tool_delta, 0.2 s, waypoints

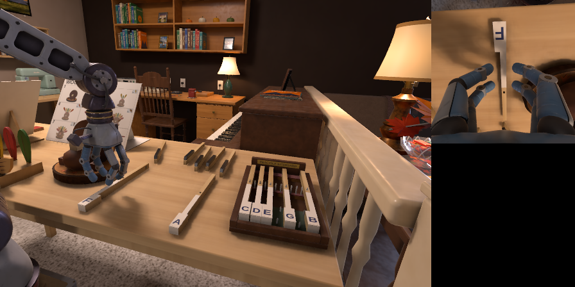R -285 289 575, -1 100 0, -95 -1 32, 31, tips 18 -24 147, 18 24 146, -18 24 146, -18 -24 147. Camera 344, 1 31 95, 100 -3 0

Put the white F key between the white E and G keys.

R500500501500500500498t500502500i500499500m500500500r500502500
